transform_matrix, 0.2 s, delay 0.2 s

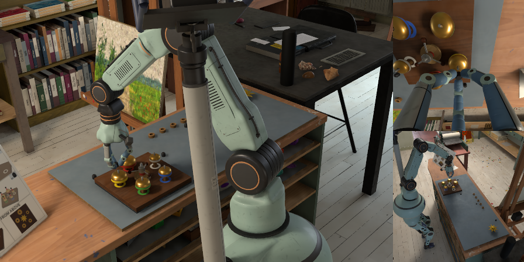R 437 130 1014, 1 0 -100, 53 85 1, 11, tips 0 -13 146, 12 7 147, -12 7 146. Base. Camera -742 841 1877, 65 -58 -49, -68 -73 -3
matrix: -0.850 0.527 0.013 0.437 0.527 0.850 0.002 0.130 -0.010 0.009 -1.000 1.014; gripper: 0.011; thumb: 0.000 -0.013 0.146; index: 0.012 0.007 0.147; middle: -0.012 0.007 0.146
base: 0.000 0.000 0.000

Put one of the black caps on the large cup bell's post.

matrix: -0.850 0.527 0.007 0.434 0.527 0.850 0.000 0.128 -0.006 0.004 -1.000 1.010; gripper: 0.000; thumb: 0.000 -0.008 0.144; index: 0.005 0.004 0.144; middle: -0.007 0.004 0.144
